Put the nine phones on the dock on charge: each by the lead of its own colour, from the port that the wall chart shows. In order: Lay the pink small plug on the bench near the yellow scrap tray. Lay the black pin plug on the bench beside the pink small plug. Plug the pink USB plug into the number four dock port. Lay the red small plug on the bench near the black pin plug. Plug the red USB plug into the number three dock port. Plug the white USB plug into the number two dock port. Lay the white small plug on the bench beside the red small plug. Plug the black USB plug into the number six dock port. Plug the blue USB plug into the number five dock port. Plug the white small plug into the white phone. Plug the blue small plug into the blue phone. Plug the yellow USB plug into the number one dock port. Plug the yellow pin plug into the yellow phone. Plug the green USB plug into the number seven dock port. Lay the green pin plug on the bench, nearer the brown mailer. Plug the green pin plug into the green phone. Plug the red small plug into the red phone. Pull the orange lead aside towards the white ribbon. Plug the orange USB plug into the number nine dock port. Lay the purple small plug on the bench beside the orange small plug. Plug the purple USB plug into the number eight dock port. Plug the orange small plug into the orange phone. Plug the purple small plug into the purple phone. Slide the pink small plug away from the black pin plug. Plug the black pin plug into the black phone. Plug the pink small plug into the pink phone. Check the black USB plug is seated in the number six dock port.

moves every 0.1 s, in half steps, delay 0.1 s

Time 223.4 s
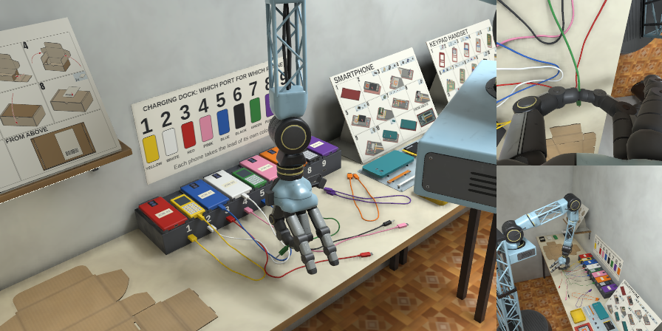C529 R509684490498599483557487419000t500488658i530615664m500507660r470616664e518501514

R522564448502450499500e413566422
R512560469502466499500e434558441
R507542493502486499500e466542473
R506524505e486526490
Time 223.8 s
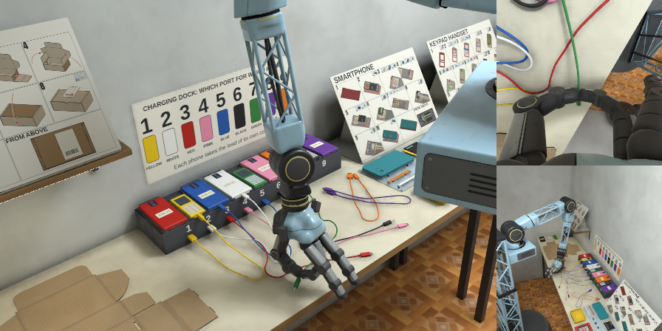C529 R514696479505598483581486443000t500488658i530615664m500507660r470616664e501513500

R505516504500500500500e492516496
R500508500e496506498
Ri500498501r500498502
Ri500497502r500497502
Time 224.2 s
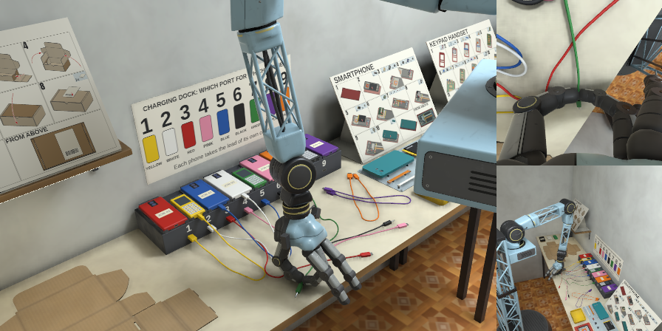C529 R514700479506598483582486445000t500488658i530615664m500507660r470616664e499517499

Ri500497502r500496503
Ri500498502
Rt500501499i500501500m500498498r500501499
Rt500497499i500507495m500504499r500507494
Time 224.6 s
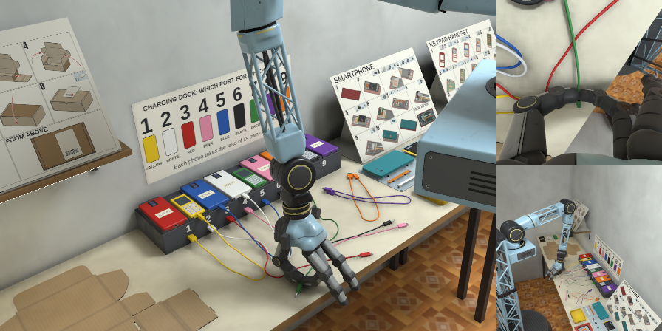C529 R514700479506598483582486445000t500488658i530613666m500507660r470612667e499517499

Rt500494500i500511491m500509500r500512491
Rt500494500i500510492m500508500
Rt500495500m500507500r500506495
Rm500503500
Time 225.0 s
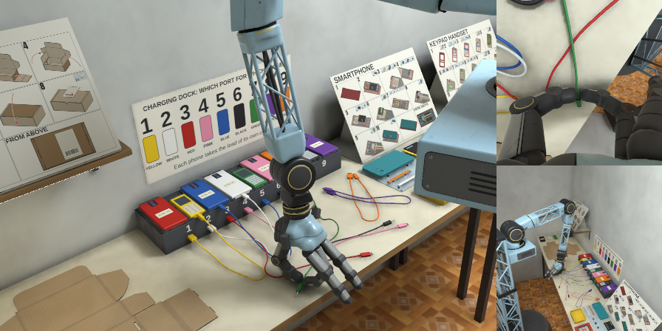C529 R514700479506598483582486445007t500484658i530622659m500514660r470623659e499517499

Rt500499500r500501499
Rr500504496
Rr500504496
R500498500
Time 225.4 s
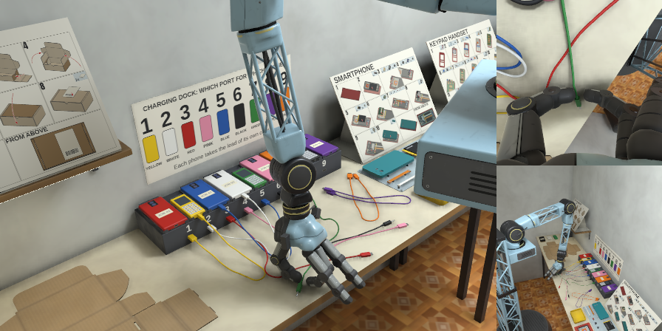C529 R514700479506598484582486445013t500481658i530625657m500517660r470622659e499517499

R500492500
R500484500r500503497
R497474495r500503497
R493466490
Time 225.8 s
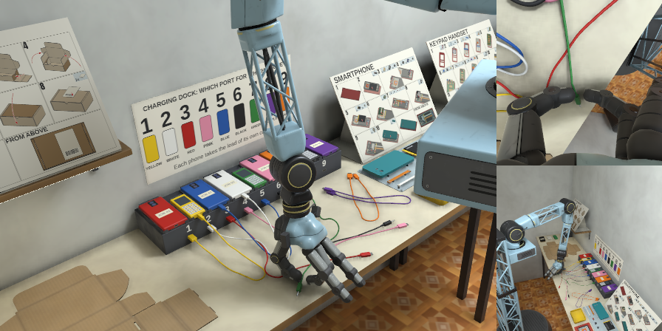C529 R515698479506598484582486445013t500481658i530625657m500517660r470622660e500516499

R490462485
R490464483r500503497
R492472489
R495482493
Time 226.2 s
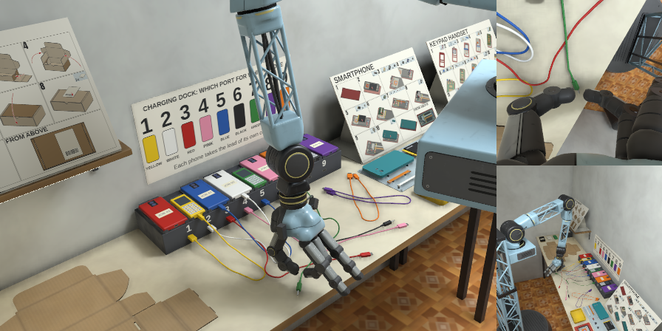C529 R513691477505599484582486444013t500481658i530625657m500517660r470621661e501508497

Rr500503497
hold
Rr500503497
Rr500503497
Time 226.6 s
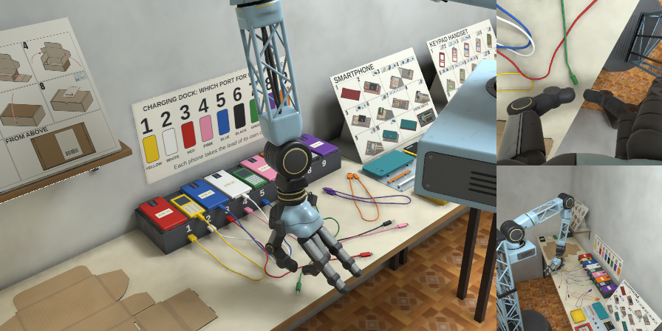C529 R512688476506598484582486445013t500481658i530625657m500517660r470619662e501505497

Rr500506494
hold
hold
hold
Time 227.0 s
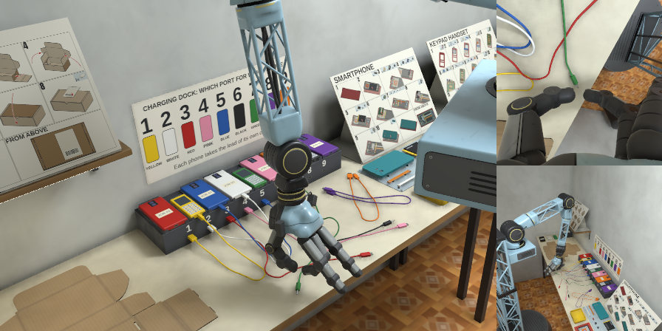C529 R512689476506598484582486445013t500481658i530625657m500517660r470618662e501506497

hold
hold
hold
hold
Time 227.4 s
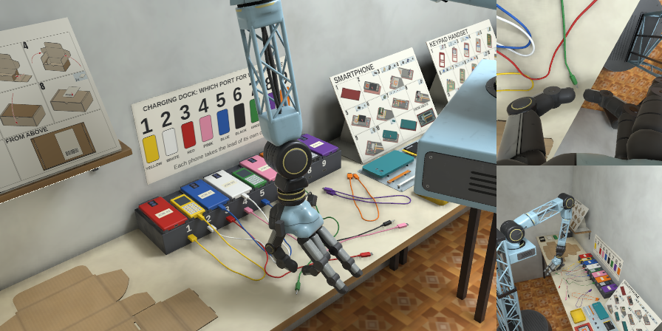C529 R512689476506598484582486445013t500481658i530625657m500517660r470619662e501506497

hold
hold
hold
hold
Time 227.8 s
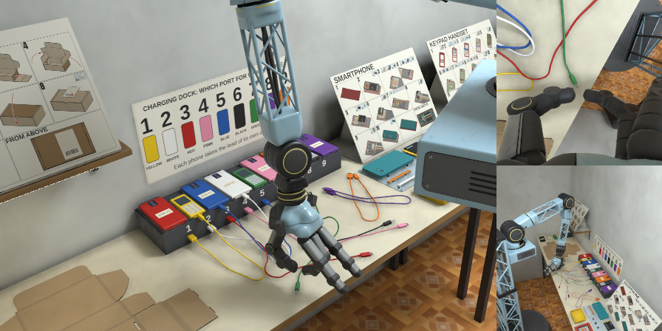C529 R512689476506598484582486445013t500481658i530625657m500517660r470619662e501506497

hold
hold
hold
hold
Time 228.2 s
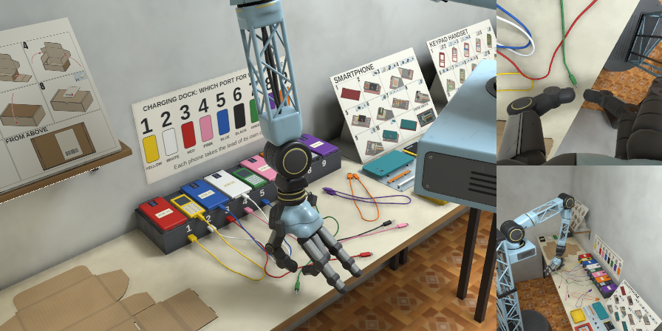C529 R512689476506598484582486445013t500481658i530625657m500517660r470619662e501506497

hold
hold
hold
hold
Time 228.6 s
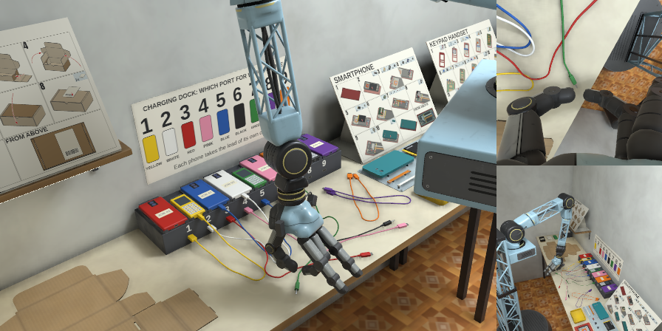C529 R512689476506598484582486445013t500481658i530625657m500517660r470619662e501506497

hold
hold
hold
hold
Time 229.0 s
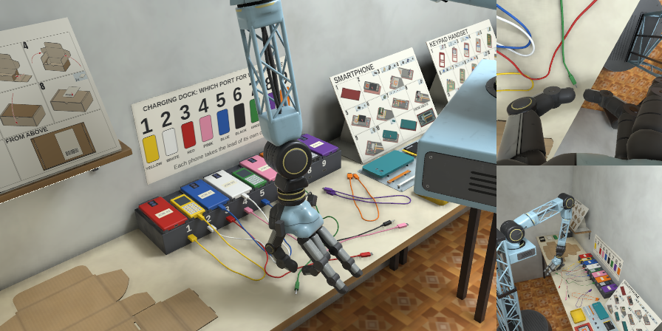C529 R512689476506598484582486445013t500481658i530625657m500517660r470619662e501506497

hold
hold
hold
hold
